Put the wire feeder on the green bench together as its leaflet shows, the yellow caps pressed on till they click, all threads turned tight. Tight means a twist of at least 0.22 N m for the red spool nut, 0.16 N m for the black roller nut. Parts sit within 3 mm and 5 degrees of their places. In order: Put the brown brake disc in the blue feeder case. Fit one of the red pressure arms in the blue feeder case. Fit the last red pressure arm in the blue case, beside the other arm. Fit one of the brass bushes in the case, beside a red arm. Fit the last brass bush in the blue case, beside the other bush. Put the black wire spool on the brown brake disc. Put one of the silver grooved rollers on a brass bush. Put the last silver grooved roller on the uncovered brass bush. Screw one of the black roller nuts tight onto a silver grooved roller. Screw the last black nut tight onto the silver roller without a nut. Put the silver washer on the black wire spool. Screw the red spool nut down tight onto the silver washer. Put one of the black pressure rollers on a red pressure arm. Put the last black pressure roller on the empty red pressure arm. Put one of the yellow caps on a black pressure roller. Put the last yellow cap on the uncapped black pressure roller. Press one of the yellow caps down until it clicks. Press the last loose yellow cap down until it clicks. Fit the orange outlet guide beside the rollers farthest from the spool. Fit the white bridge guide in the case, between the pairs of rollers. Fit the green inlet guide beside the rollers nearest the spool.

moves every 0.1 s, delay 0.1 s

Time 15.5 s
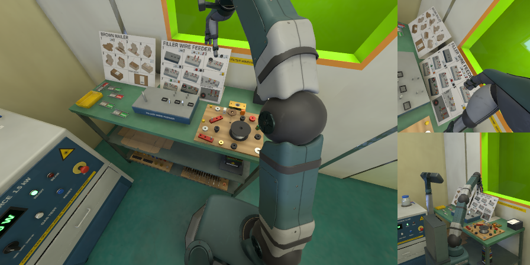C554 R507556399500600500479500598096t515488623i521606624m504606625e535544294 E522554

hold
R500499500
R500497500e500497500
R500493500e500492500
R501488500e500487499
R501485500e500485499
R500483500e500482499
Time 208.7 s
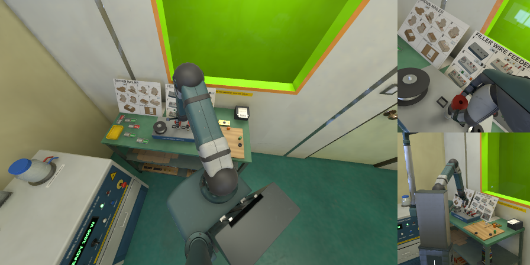C556 R451694411474597498492500600018t515523625i515568626m507545564e485564349 E465556

R435489500500489500500
R438495499500490501500
R452507499500493501500
R474522499
R492525500
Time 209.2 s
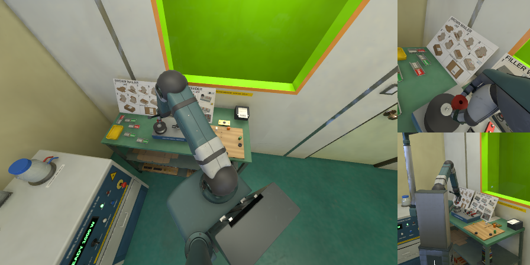C556 R419692411476597493474500596018t515523625i515568626m507545564e471571347 E465556

R499514500
hold
hold
hold
hold
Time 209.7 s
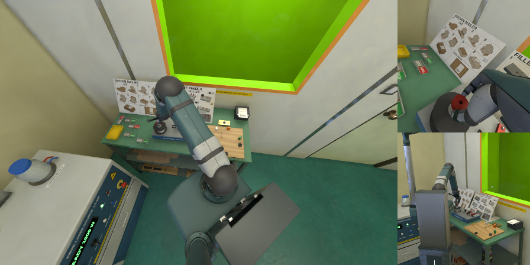C556 R418697411475597493474500596018t515523625i515568626m507545564e470574348 E465556

hold
R500500500
hold
R500500501
hold
hold
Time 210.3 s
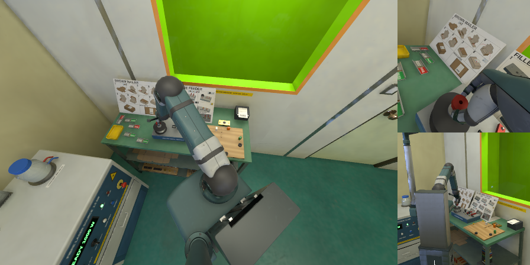C556 R418697412475597493474500596018t515523625i515568626m507545564e470574348 E465556

R500505500
R500510501
R500512501
R500511500
hold
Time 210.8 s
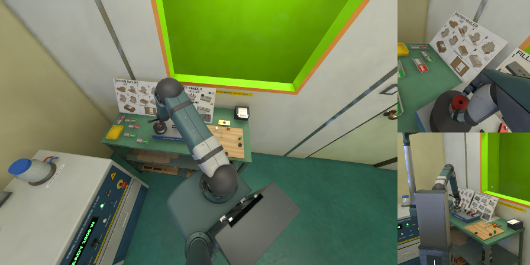C556 R418702412475597493474500596018t515523625i515568626m507545564e469577349 E465556

hold
R500501500
hold
R499501497500499500500t501505499i500495499
R490500486500497500500t500502500i500498500
R483499476500495500500t500499500i500501500
R496499484500498500500t500494500i501500499
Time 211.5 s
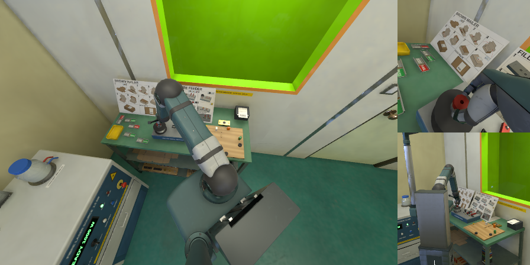C556 R417702410475597493472500596018t515526624i514572626m507545564e468577348 E465556

R517498502500503500500t500492500i501502499
R532499510500506500500t500495500
R537500509499506500500t500498500
R524499520500505500500i498491499
R500499533500503500500i499494500m500500501
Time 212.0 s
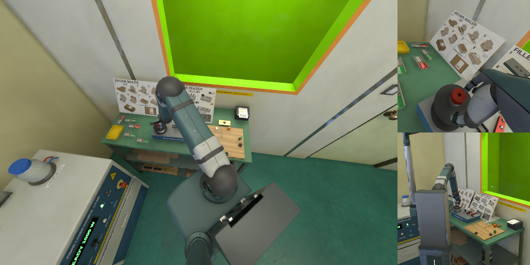C556 R425702409475597494476500597027t515519624i516576626m507545564e471575350 E465556

R480501522500499499500t500501500i500499500m500499505
R472501501500496500500m500500506
R468499491500494500500t502501500m500500506
R466499492501495500500t509504501m500500504
R480500482501496501500t511509500
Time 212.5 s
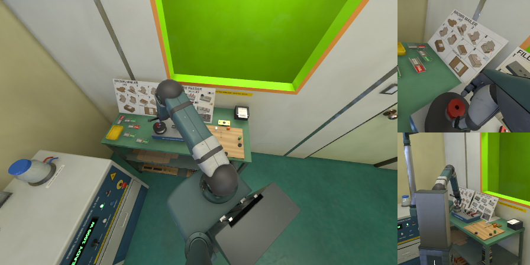C556 R413702415476597492472501596032t510512624i515574625m507544571e466580350 E465556

R503501468500497501500t506509500
R521499478500501500500t500502500m500500501
R528499500500504500500
R531501509500506500500m500500501
R535502508499506500500
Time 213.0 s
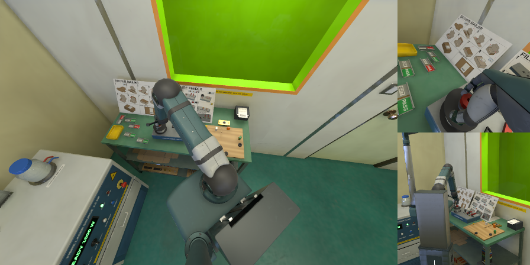C556 R417701408475597493471499596025t516521625i517579626m507544573e468576349 E465556

R523500520499505500500t499499500i498491499
R501499533500503500500i499492499
R480501522500499500500i500498500
R472501500500496500500i501501500
R468499491500494500500m500500501
